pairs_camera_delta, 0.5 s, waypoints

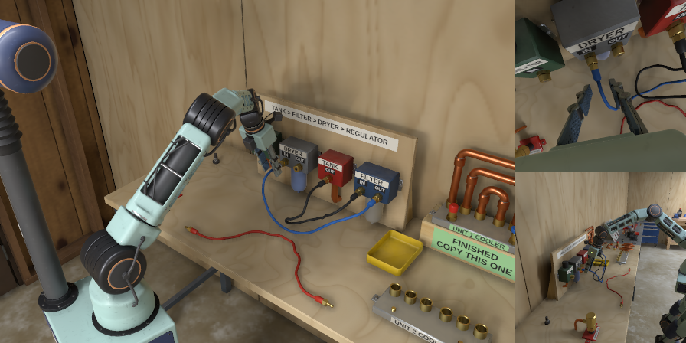R 45 -14 1605, 28 66 69, 71 34 -61, 41. Base. Camera 992, -4 -85 -52

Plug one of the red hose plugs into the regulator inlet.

position x=-28 y=-11 z=-37 rotation rx=-0.2 ry=-4.1 rz=-2.6
